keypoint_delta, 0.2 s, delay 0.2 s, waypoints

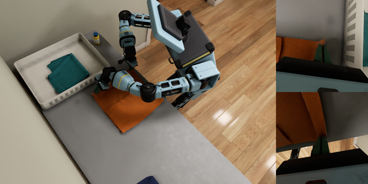R 26 1309 1039, 6 100 6, -65 -1 76, 2. L -220 1305 813, -49 84 -23, -54 -8 84, 4. Base. Camera 1367, 5 84 53, 100 -6 0

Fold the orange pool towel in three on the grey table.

R519460482499500499505500493 L522459470498500516494504524 B500500500
